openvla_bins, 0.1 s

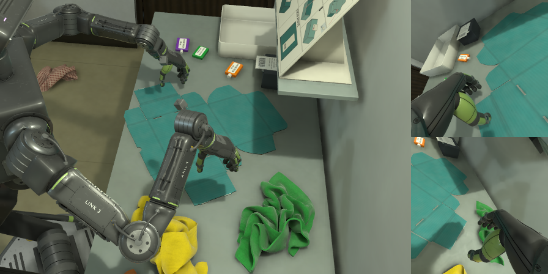R 22 77 1347, -16 70 69, 89 -20 41, 67, tips 15 8 125, 21 89 126, 4 91 125, -12 92 122, -27 93 108. L -117 -200 1761, -15 70 70, -90 21 -40, 63, tips 15 -8 125, 21 -85 125, 4 -87 125, -12 -84 122, -28 -86 109. Base. Camera 2028, 4 -67 -74

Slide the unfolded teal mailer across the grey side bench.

133 129 150 126 125 131 192 128 127 128 128 128 128 128 128 128 128 128 128 128 128 128 128 128 128 128 128 128 142 128 130 128 128 128 128 128 128 128 128 128 128 128 128 128 128 128 128
